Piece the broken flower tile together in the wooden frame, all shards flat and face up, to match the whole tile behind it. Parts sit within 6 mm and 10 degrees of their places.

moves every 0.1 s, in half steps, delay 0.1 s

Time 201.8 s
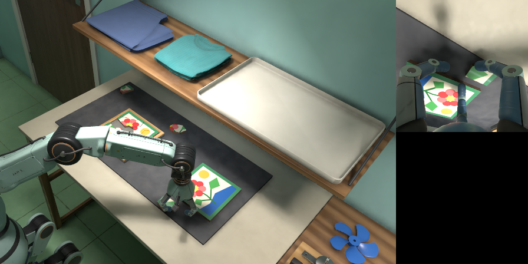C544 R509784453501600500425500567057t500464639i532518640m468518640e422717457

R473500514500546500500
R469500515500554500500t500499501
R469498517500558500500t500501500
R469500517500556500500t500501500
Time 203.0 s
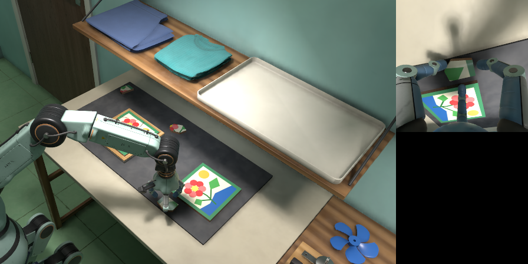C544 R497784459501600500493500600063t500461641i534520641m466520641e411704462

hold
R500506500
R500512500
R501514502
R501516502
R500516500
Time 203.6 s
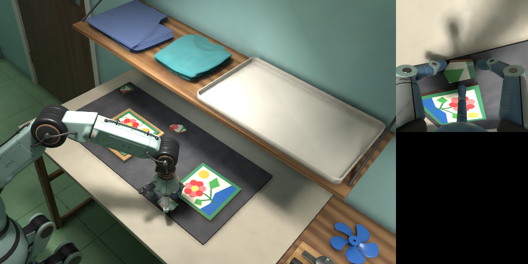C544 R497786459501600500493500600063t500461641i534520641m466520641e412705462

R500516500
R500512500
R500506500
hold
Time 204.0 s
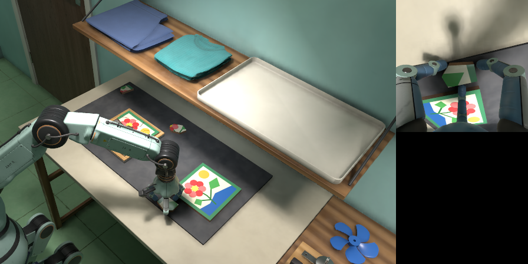C544 R497789459501600501493500600062t500461641i534520641m466519641e412706462

hold
R500504500t500504496i496497494m504498494
Rt500505494
Rt500504496i496498494m504498494
Rt500500502i496498496m499500500
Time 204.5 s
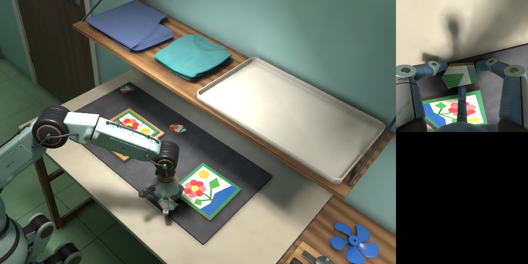C544 R497790459501600501493499600057t500462638i530517637m469518637e413706462

Rt500500504i498499500m502498500
Rt500505501i494496499m508495498
Rt500510498i490494498m513493495
Rt500512496i489493495m513493494
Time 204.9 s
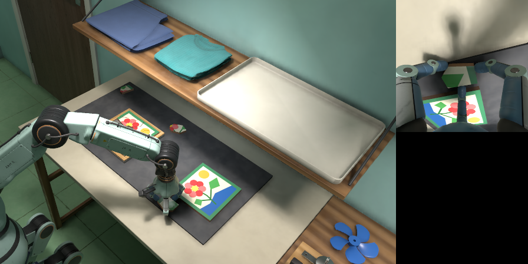C544 R497789459501600500493500600054t500463640i529516635m470517636e412706463

R500500500i490494496m511494495
R501494502t500512496
R501488502500500500500m510493496
R500484500
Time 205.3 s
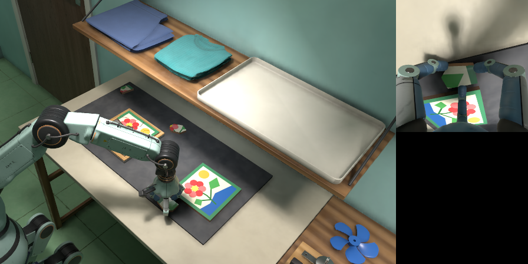C544 R497789459501600500493500600051t500464640i528515635m472517635e412706463

R498482501
R497480505
R496484507500504500500
R496492509500514500500
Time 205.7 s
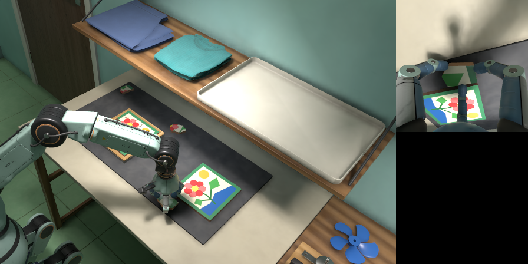C544 R497785460501600500493500600050t500464640i527516635m473517635e411705463

R494498516500526500500i492492497m508492496
R487500528500538500500
R482500540500548500500
R478498550500558500500
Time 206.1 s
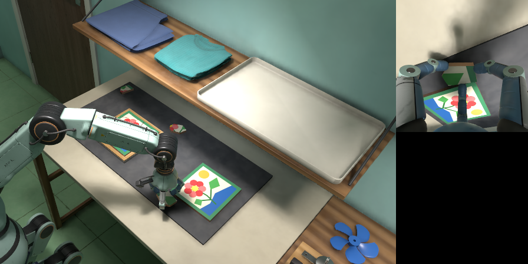C544 R495785464501600500511500599050t500464639i527516635m473516635e410703464

R478500556501566502500
R475500559501572502500t500512495i494491496
R475500559500572500500
R475498559500572500500
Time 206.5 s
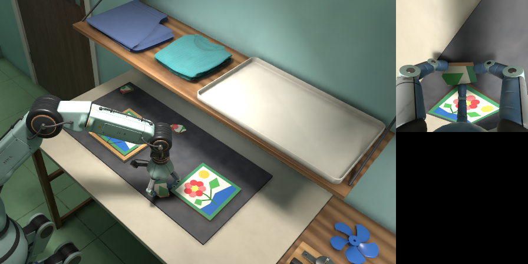C544 R490785475500600500556500583050t500464640i527516635m473516636e406701469

R473498561500574500500
R475500559500572500500
R475500559500572500500i494492497m507492497
R475500559500572500500
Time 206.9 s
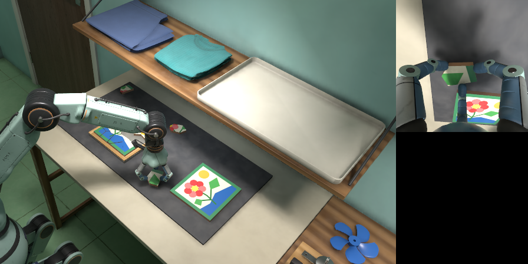C544 R485784489501600500591499541050t500464639i527516635m473516635e402699474

R475498559500572500500
R475492559500572500500
R475488559500572500500
R475486559502572499500
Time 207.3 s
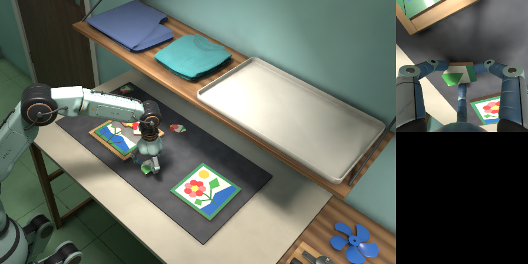C544 R479784502501600499599499488050t500464639i527516635m473516636e399698478

R475488561502574499500
R475494561500574500500
R475500559500572500500i495491497m506492496
R473502559500572500500
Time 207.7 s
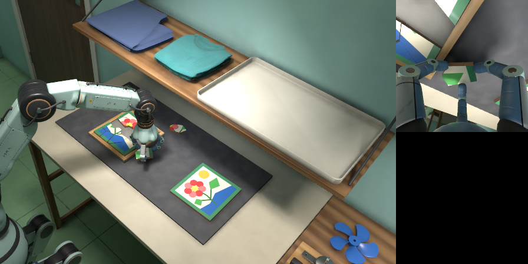C544 R474782515501600500578499438050t500464639i527516635m473516636e396698482

R474500557500570500500
R478500556502568499500
R480500549502560499500
R482500540500550500500m505491497
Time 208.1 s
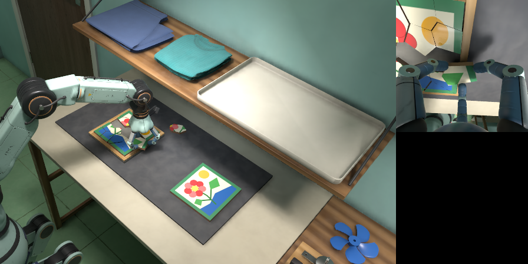C544 R469782528501600500536499407050t500464639i527515636m473516636e395699486

R486498531500538500500
R493498519502522501500
R496500509502512501500
R499500502500504500500
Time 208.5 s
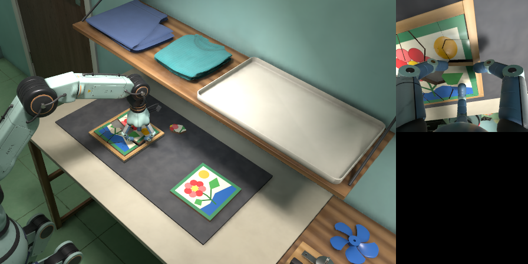C544 R466782535500600500508500400050t500463639i527515636m473516636e394700488

hold
hold
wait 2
R501500496
R500500494
